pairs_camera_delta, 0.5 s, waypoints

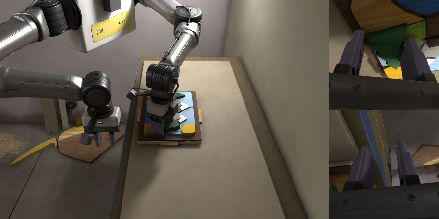R -171 87 822, 0 79 61, -100 0 1, 32. L -7 46 906, 1 79 62, 48 -55 69, 52. Base. Camera 653, 0 -79 -61

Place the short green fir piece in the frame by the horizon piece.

L: position x=-2 y=+5 z=+4 rotation rx=-0.5 ry=+0.1 rz=+0.7 grip=-6 | base forward=+0 left=+0 turn_left=+0.0
